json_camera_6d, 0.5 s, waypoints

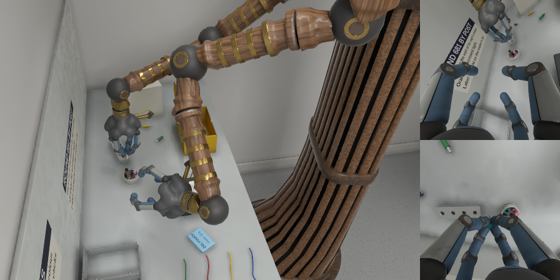R -332 40 1462, -6 76 65, -31 61 -73, 7, tips 0 -13 178, 13 0 179, 0 14 178, -14 0 179. L -200 154 1187, -75 -12 65, 63 -45 63, 79, tips 0 50 179, 50 0 179, 0 -49 179, -50 0 179. Base. Camera 1100, 5 -76 -65
{"right": {"position": [-0.332, 0.040, 1.462], "rotation": [0.948, 0.246, -0.202, -0.313, 0.606, -0.732], "gripper": 0.007, "thumb": [0.000, -0.013, 0.178], "index": [0.013, 0.000, 0.179], "middle": [0.000, 0.014, 0.178], "ring": [-0.014, 0.000, 0.179]}, "left": {"position": [-0.200, 0.154, 1.187], "rotation": [-0.217, -0.883, -0.416, 0.628, -0.453, 0.632], "gripper": 0.079, "thumb": [0.000, 0.050, 0.179], "index": [0.050, 0.000, 0.179], "middle": [0.000, -0.049, 0.179], "ring": [-0.050, 0.000, 0.179]}, "base": [0.000, 0.000, 0.000]}

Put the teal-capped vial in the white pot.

{"right": {"position": [-0.305, 0.080, 1.436], "rotation": [0.943, 0.254, -0.213, -0.327, 0.605, -0.726], "gripper": 0.000, "thumb": [0.000, -0.005, 0.174], "index": [0.000, 0.000, 0.172], "middle": [0.000, 0.003, 0.172], "ring": [-0.002, 0.000, 0.173]}, "left": {"position": [-0.200, 0.155, 1.186], "rotation": [-0.218, -0.882, -0.417, 0.628, -0.454, 0.632], "gripper": 0.080, "thumb": [0.000, 0.050, 0.179], "index": [0.050, 0.000, 0.179], "middle": [0.000, -0.049, 0.179], "ring": [-0.051, 0.000, 0.179]}, "base": [0.000, 0.000, 0.000]}
